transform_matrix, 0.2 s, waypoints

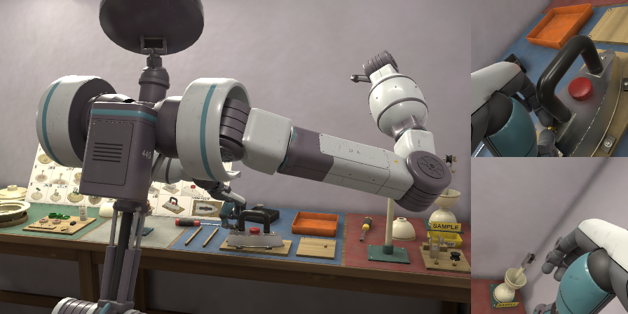R 763 -560 484, 33 -17 -93, 83 -41 37, 46, tips 22 25 153, 34 91 155, 9 91 154. L 626 -5 63, -1 1 -100, -93 37 1, 0, tips 22 -43 134, 28 -69 136, 9 -54 83. Base. Camera -988 -625 677, 92 35 -20, 36 -93 0
right matrix: 0.439 0.834 0.335 0.763 0.898 -0.406 -0.168 -0.560 -0.004 0.375 -0.927 0.484; gripper: 0.046; thumb: 0.022 0.025 0.153; index: 0.034 0.091 0.155; middle: 0.009 0.091 0.154
left matrix: -0.373 -0.928 -0.006 0.626 -0.928 0.373 0.008 -0.005 -0.005 0.008 -1.000 0.063; gripper: 0.000; thumb: 0.022 -0.043 0.134; index: 0.028 -0.069 0.136; middle: 0.009 -0.054 0.083
base: 0.000 0.000 0.000

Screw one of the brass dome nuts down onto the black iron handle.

right matrix: 0.439 0.834 0.335 0.763 0.898 -0.406 -0.168 -0.561 -0.004 0.375 -0.927 0.484; index: 0.034 0.091 0.154
left matrix: 0.043 -0.999 -0.005 0.624 -0.999 -0.043 0.007 -0.006 -0.007 0.005 -1.000 0.062; gripper: 0.003; thumb: 0.023 -0.039 0.134; index: 0.027 -0.075 0.136; middle: 0.009 -0.054 0.085
